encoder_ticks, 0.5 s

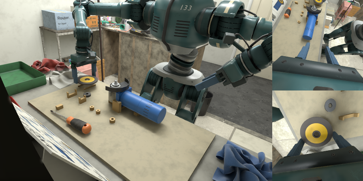R joints 88 65 -104 120 -99 76 -35, 378 -272 56, 0 0 -100, 100 1 0, 96. L joints 84 93 -85 123 -49 68 -68, 324 259 198, 0 -71 -71, -100 0 0, 52. Torso joints 422. Base. Camera 875 406 438, -71 -52 -47, -62 78 7
3048,2789,862,3410,922,2915,1651,96,3006,3107,1081,3449,1490,2827,1274,52,422,0,0,2048

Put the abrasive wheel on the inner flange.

3135,2627,926,3420,1033,3009,1812,86,3025,3107,1064,3449,1490,2828,1275,52,422,0,0,2048
